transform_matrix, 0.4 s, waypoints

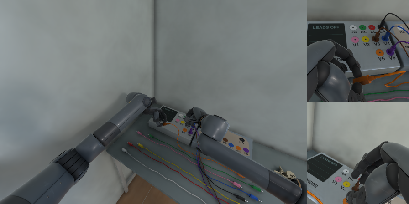R 601 -162 198, 35 29 -89, 91 -32 25, 23, tips 17 27 124, 25 67 124, 6 67 124, -13 40 67. L 621 -39 138, -48 -46 -74, -86 38 33, 0, tips 17 -34 107, 25 -57 109, 6 -45 64, -14 -43 57. Base. Camera 137 2 667, 79 2 -61, 3 -100 0
right matrix: 0.215 0.914 0.345 0.601 0.902 -0.322 0.289 -0.162 0.375 0.249 -0.893 0.198; gripper: 0.023; thumb: 0.017 0.027 0.124; index: 0.025 0.067 0.124; middle: 0.006 0.067 0.124; ring: -0.013 0.040 0.067
left matrix: -0.136 -0.864 -0.485 0.621 -0.800 0.384 -0.461 -0.039 0.584 0.325 -0.744 0.138; gripper: 0.000; thumb: 0.017 -0.034 0.107; index: 0.025 -0.057 0.109; middle: 0.006 -0.045 0.064; ring: -0.014 -0.043 0.057
base: 0.000 0.000 0.000

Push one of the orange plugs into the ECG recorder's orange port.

right matrix: 0.102 0.874 0.476 0.574 0.789 -0.362 0.496 -0.123 0.606 0.325 -0.726 0.216; thumb: 0.017 0.026 0.123; ring: -0.013 0.041 0.066
left matrix: -0.120 -0.851 -0.512 0.604 -0.775 0.402 -0.487 -0.060 0.620 0.338 -0.708 0.149; thumb: 0.020 -0.043 0.103; index: 0.024 -0.047 0.102; ring: -0.013 -0.043 0.057
